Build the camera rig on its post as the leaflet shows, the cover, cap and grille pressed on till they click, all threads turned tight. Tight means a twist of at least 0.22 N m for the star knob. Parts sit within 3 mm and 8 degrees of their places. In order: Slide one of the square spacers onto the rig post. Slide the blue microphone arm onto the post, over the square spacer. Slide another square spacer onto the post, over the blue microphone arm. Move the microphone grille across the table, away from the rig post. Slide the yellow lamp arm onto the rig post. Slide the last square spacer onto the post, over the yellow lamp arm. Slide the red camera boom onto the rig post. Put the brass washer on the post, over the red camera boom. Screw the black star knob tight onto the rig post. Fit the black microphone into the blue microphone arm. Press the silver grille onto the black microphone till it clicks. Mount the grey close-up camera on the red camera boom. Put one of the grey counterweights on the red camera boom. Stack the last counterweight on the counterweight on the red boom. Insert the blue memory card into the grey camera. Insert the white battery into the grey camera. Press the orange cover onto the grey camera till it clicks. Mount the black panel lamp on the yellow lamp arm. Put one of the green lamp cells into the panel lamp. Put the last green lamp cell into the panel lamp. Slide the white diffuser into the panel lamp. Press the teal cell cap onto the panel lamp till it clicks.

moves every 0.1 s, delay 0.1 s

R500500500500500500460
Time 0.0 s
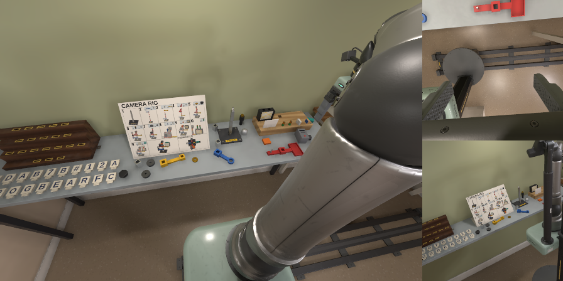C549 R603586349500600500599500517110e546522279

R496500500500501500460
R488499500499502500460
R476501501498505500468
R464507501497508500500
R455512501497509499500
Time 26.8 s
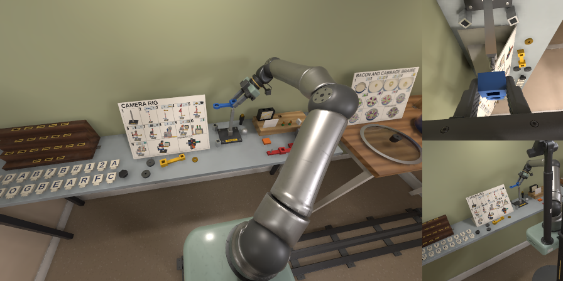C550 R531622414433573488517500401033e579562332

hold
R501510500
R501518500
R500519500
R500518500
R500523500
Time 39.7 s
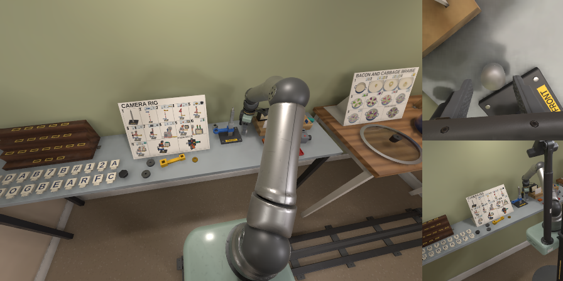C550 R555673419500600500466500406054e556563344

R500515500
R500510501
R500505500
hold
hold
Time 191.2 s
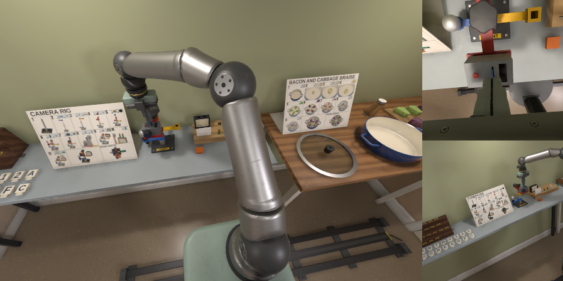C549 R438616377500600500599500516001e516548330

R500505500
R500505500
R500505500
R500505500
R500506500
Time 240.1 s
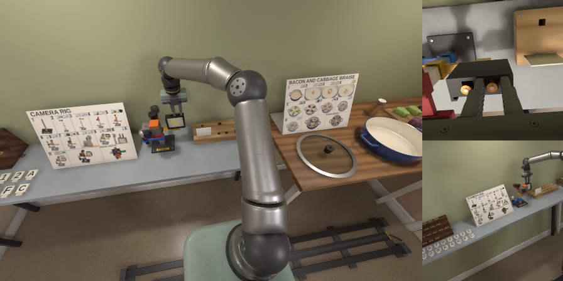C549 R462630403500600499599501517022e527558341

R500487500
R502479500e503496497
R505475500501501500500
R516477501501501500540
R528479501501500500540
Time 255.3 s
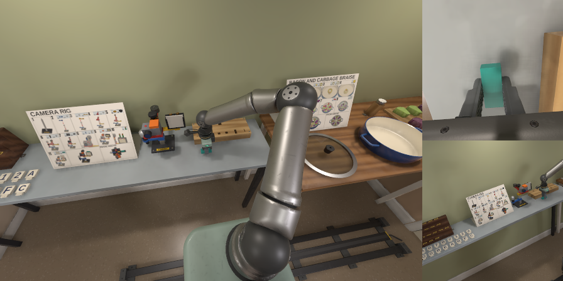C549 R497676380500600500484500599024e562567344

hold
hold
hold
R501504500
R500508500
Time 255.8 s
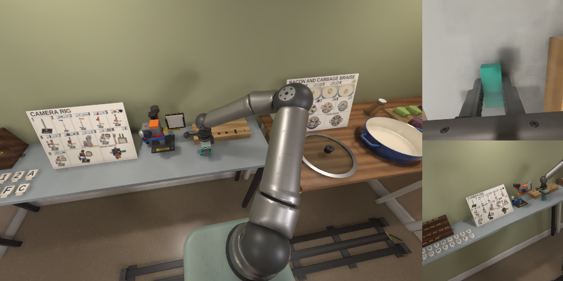C549 R496679379500600500484500599024e561568345

R500507500
hold
hold
R500500500501500500510
R500500500501500499508
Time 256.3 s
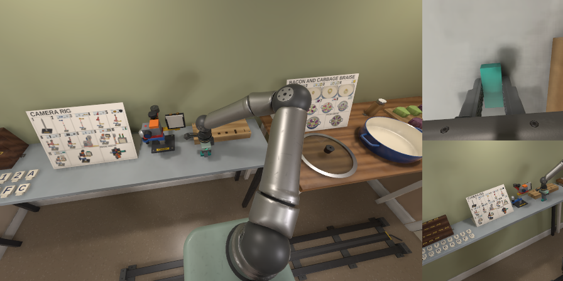C549 R496681379500600500484500599024e561569346

hold
hold
R500495500
R500486500
R500482500500504501540
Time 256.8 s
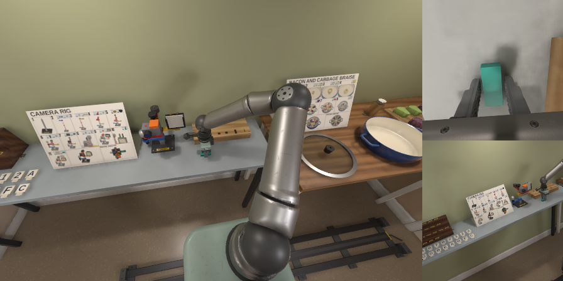C550 R496680379501600500484500599032e560568345

R500483500499511500540e503491494
R500485500499516500534e500491494
R500486500500518500500e498488492
R501485500500519500500e497487492
R500485500500519500500e497488492
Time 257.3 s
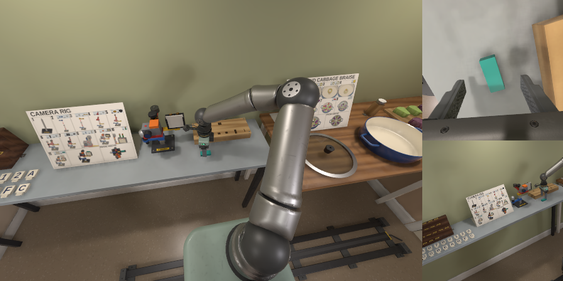C549 R496670379500600500509500600074e561562341

R500486500500518500500
R500486500500518500500
R500485501500519500500
R500485501500519500500
R500487500500518500500
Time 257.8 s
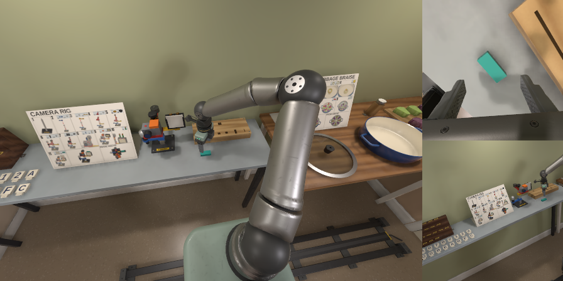C549 R496662379500600500544500590074e559555337

R500488500500518500500
R500495501500518500500e497495497
R500506501500518500500
R500514501500518500500
R499515500500518500500
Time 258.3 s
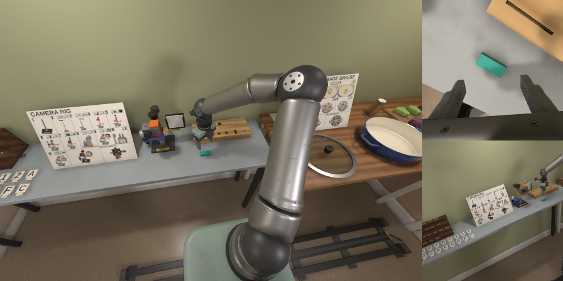C550 R496661380500600500573500569074e556551334

R500515500500518500500
R500515500500518500500
R500514500500519500500
R500514500500519500500
R500514500500518500500e494504505
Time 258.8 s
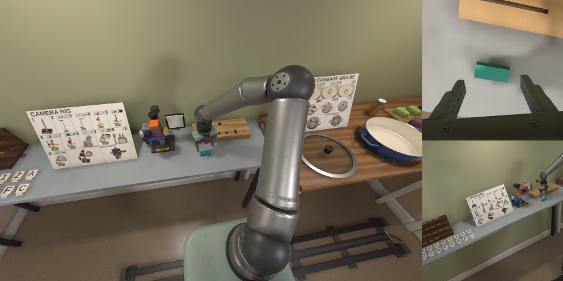C549 R496669380500600500592500539074e550552336

R500514500501518500500e495505505
R500511500501514500500e494503503
R500505500e496501501
Re499500500
R500500500500500500500
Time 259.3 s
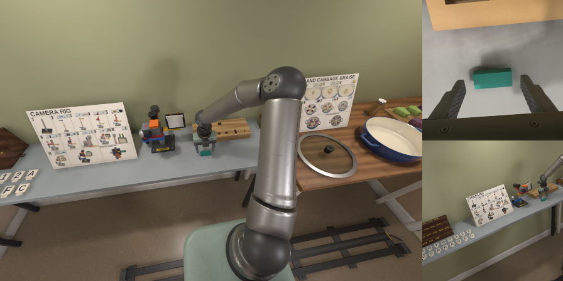C550 R496674380500600500599499516074e547554338

R500500500
R500504500
R500512500
R500517500
R500515500
R500509500
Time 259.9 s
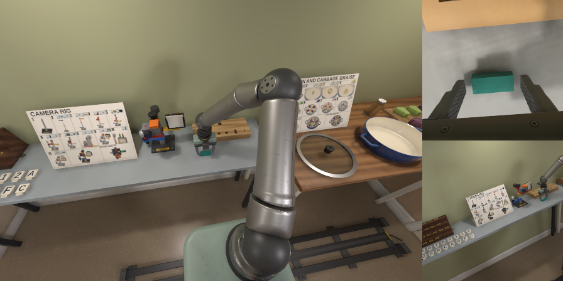C550 R496679380500600500599500516074e546556340

hold
hold
R500500500500500501460
R500500500500500501460
R500500500500500500460
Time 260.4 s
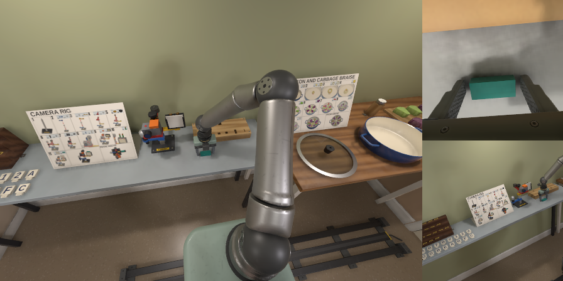C549 R496681380500600500599500516072e546557341

R500500500500500500490
R500500500500500500490
R500500500500500500490
hold
R500500500
hold
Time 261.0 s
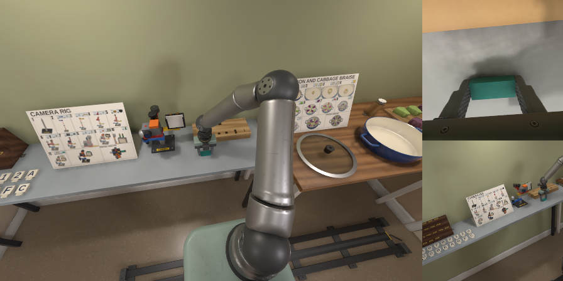C549 R496681380500600500599500516057e546557341

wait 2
R500490500
R499478500
R498465498
R495455497e506478479
R490450495e503478478
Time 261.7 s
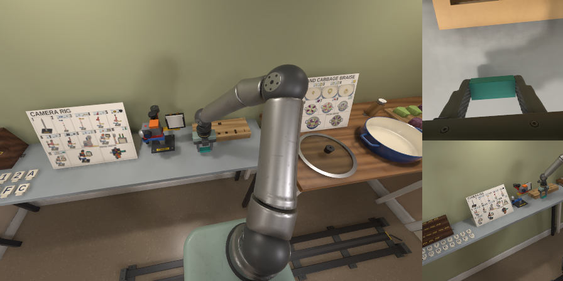C550 R495669379500600501599500516057e547552336

R485450496e499480479
R479451499e494484483
R475453502e491489488
R472456507e488495496
R469458513
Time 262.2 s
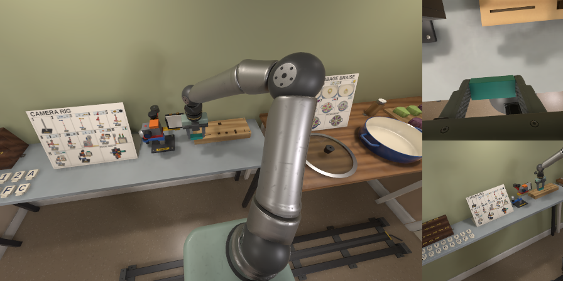C549 R484642379500600500599500516057e546542326

R467463520
R466467525
R466473531
R468478534
R473487534
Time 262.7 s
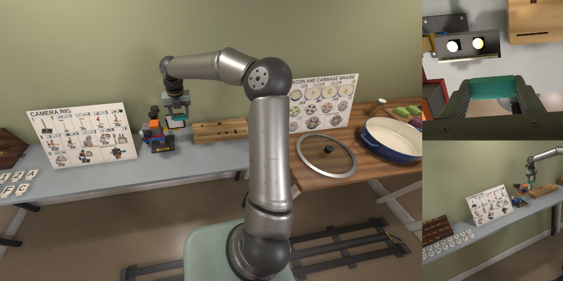C549 R466623392500600500599500516057e534546332

R478496529
R487506519
R495511508e496511508
R499507502
R500503501
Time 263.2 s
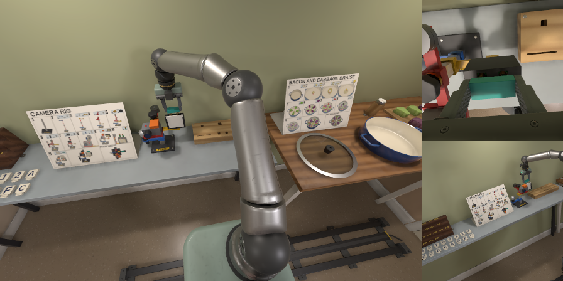C549 R458623403500600500599500516057e523557340

hold
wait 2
R500502500
R500504500
R500506500499500500500
R500506499
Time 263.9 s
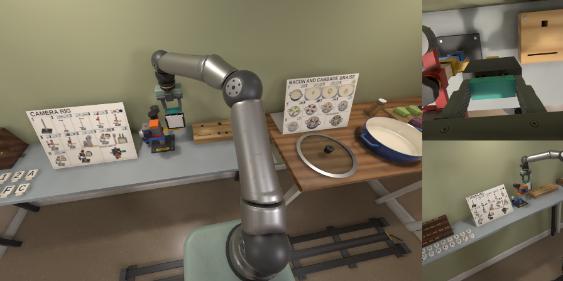C549 R458624403500600500599500516057e524557341

R499506500
R500505500
R500505500
R500505500
R500506500
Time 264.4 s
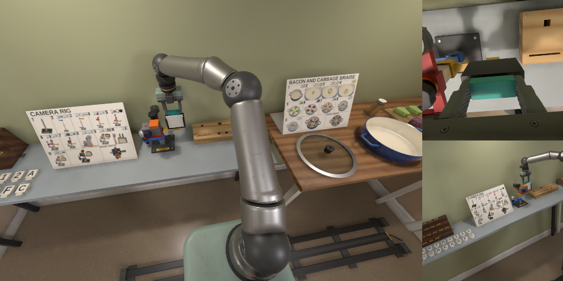C549 R458627403500600499599500516057e524558341

R500506500
hold
R500500500
hold
hold
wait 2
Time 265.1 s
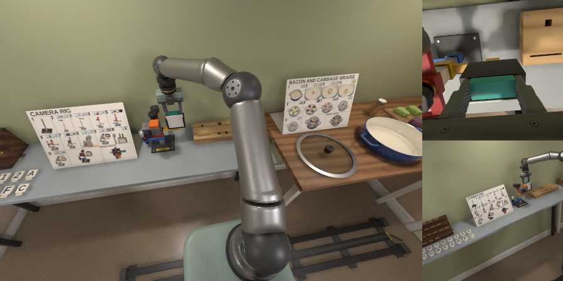C549 R458629403500600499599500516057e524559342

hold
R500502500
R500504500500499500500
R500505500
R501507500
R501509500
R500510500
hold
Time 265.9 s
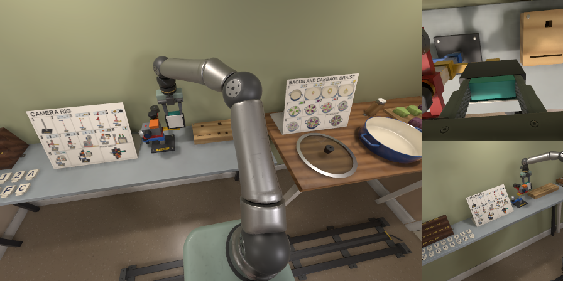C549 R458629403500600500599500517057e524559342

hold
hold
R500505500
R500501500499500500510
R500500499500500500508
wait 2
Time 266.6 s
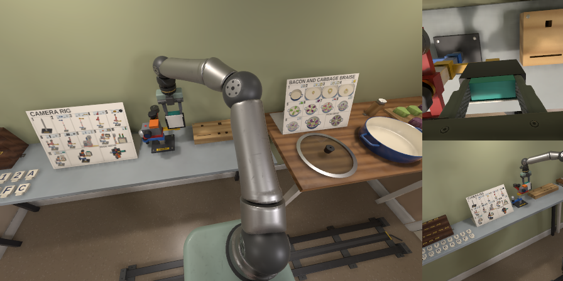C549 R458629403500600500599500517057e524558341

R500500500
hold
R500498500
R500491500
R500481499
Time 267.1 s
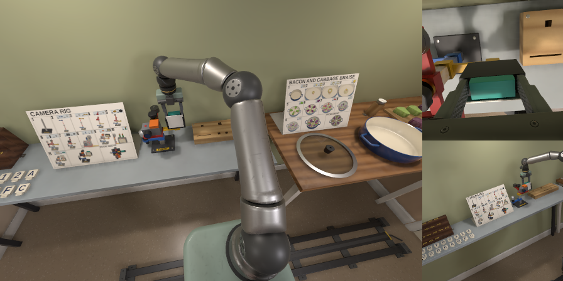C550 R458629402500600500599500517065e524558341

R501470494
R502462487
R504462476
R506466466499500500515e515473476
R507469461e517473474
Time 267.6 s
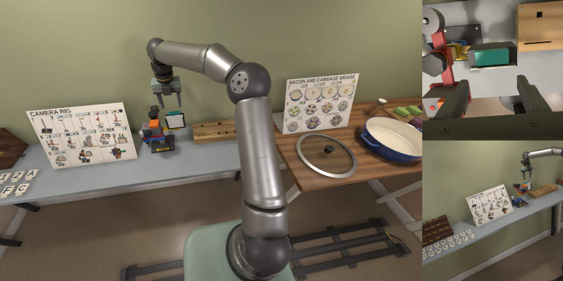C550 R459611394500600500599500517065e525550335

R507474462
R505481469
R503487479
R502493490
hold
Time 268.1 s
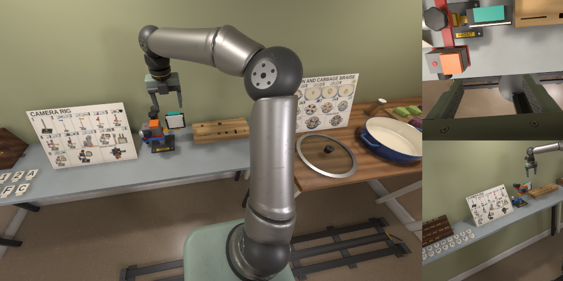C549 R462600378499600500599501517080e532538321

R500500500500500500500
hold
hold
hold
hold
hold
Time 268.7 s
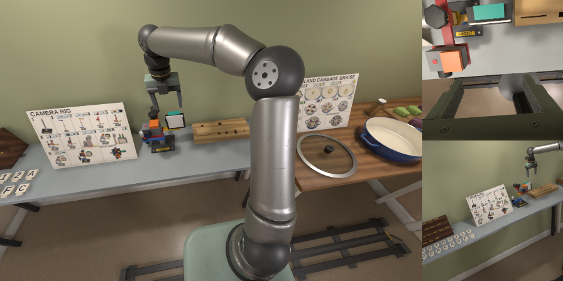C550 R462599378500600500599501517080e532537320

hold
hold
hold
hold
hold
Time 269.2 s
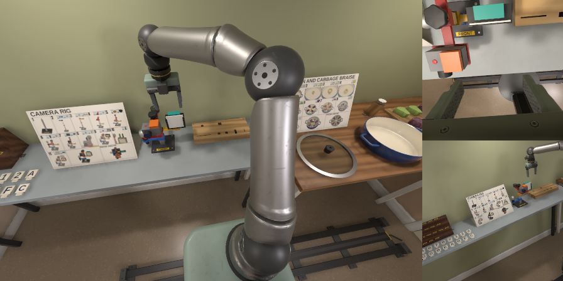C549 R462599378500600500599501517080e532537320

done
